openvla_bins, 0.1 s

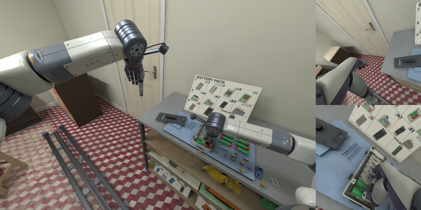R 278 209 629, -11 88 47, 59 -32 74, 8, tips 17 31 105, 18 64 108, 6 43 74, -10 40 65, -22 39 59. L -83 -82 490, 0 81 58, 23 57 -79, 96, tips 15 12 123, 21 -106 124, 4 -106 125, -13 -107 122, -28 -104 102. Base. Camera 560, 0 -81 -58

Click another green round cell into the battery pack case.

128 128 128 128 128 128 29 128 127 129 128 128 128 128 128 128 128 128 128 128 128 128 128 128 128 128 128 128 255 128 128 128 128 128 128 128 128 128 128 128 128 128 128 128 128 128 128
